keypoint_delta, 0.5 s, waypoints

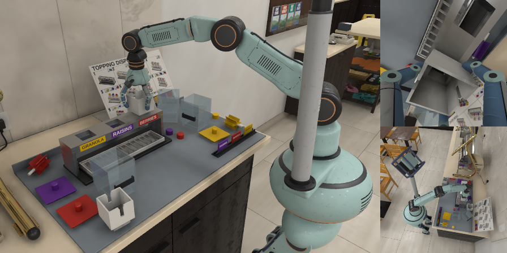R -199 518 1125, 0 100 1, -72 -1 69, 82, tips 0 -49 147, 43 24 147, -43 24 147. Base. Camera 698, 1 49 87, 100 -1 0

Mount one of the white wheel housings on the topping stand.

R500513500489500510510500490t500519496i469487492m532488492 B500500500
